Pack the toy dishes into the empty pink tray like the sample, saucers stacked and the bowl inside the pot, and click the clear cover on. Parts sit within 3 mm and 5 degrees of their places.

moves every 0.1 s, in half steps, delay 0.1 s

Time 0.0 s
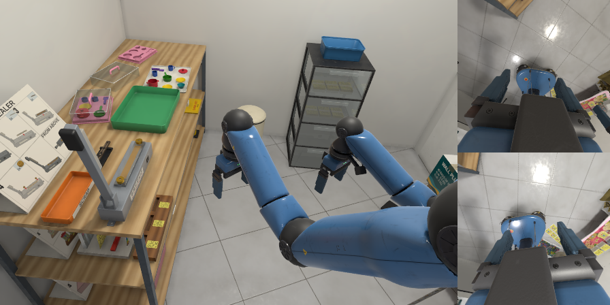C540 R595686435500600500579500561094e644649375 L511669410500600500579500561094e546635342

hold
E499510
E496535
E492568
E489599
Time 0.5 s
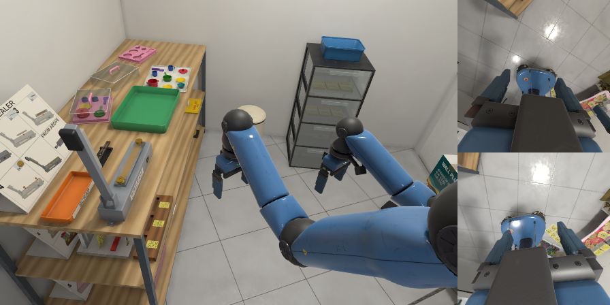C540 R595686434500600500579500561094e644649375 L511669410500600500579500561094e546635342

E487617
E487617
E489599
E493566
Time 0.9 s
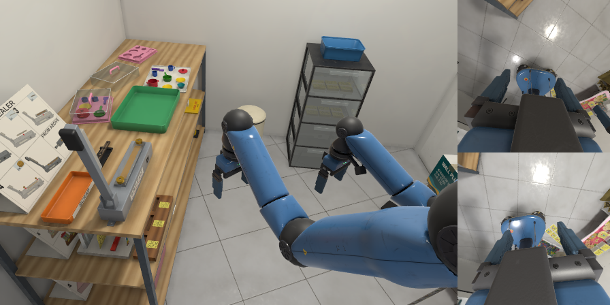C540 R595686435500600500579500561094e644649375 L511669410500600500579500561094e546635342

hold
hold
hold
hold
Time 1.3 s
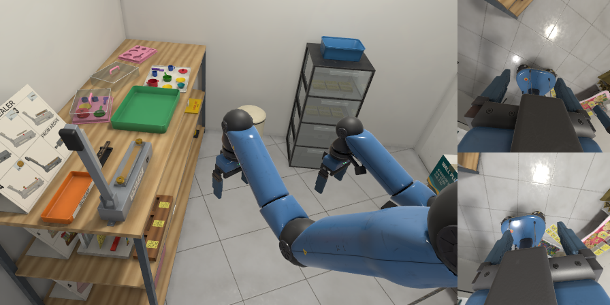C540 R595686435500600500579500561094e644649375 L511669410500600500579500561094e546635342

hold
hold
R497490518500512500490 L508514484
R495480541500528500472 L518532464
R492476564500546500500 L531544437
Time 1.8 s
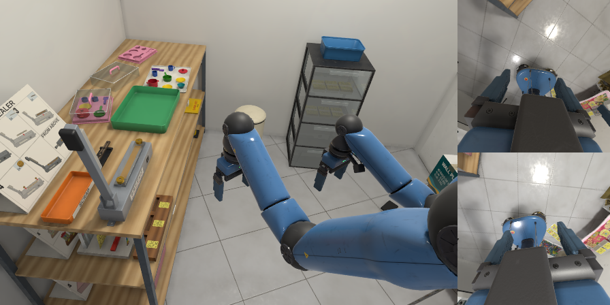C540 R594685438500600500583500556094e643649377 L512672407500600500579500561094e547636341

R490474580500560500460 L542548415
R489478584500568500500 L549546401
R490484582500572500487 L551538396
R491490578502574501500 L553530392
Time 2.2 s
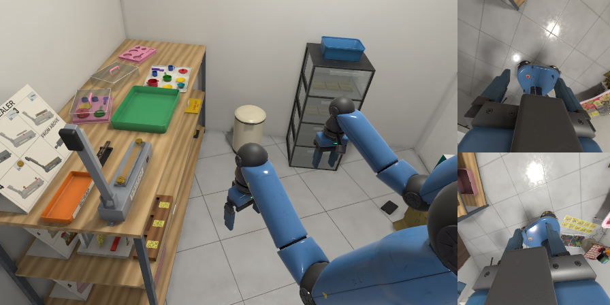C540 R592680457500600499600500505048e634643393 L523683385500600500579500561094e558648317

R493494574502572501500 L555522393
R493496574502572501500 L555514391
R490498575500572500500 L554504390
R488498579500574500500 L554494390
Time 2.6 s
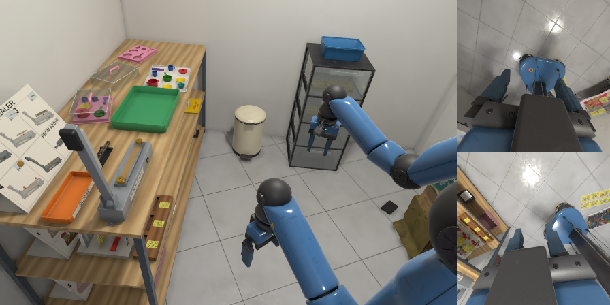C540 R590679474500600499587500450048e629636407 L535686361500600501579500561094e571651293

R490498582502572501500 L555486393
R490498586502570501500 L554476394
R488498586502564501500 L551472396
R490498569502548501500 L551484397
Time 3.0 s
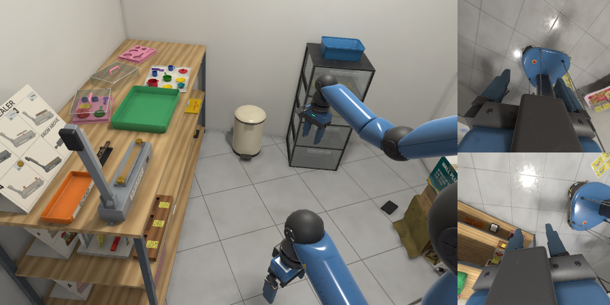C540 R588679493500600499550499413048e624622422 L546681337500600501579500561094e585646270

R494498549502530501500 L550500399
R497500525502514501500 L549520401
L544534408
L532536435
